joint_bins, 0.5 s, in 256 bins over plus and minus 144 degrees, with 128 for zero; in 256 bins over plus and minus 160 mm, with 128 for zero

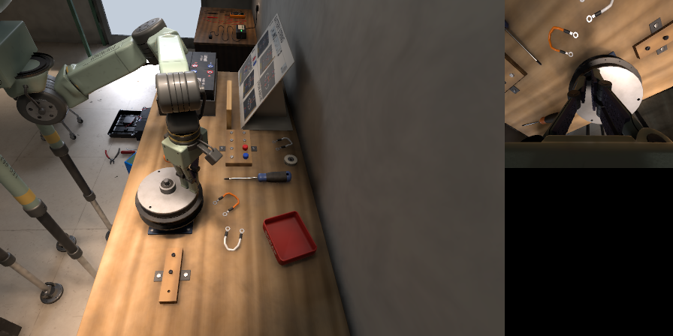R joints -10 113 81 92 66 97 -43, 619 -326 121, 0 0 -100, -67 -75 0, 8. Torso joints 595. Camera 649 -766 636, 18 66 -73, 98 -19 7

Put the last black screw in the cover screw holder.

129 128 128 127 128 128 71 11 128
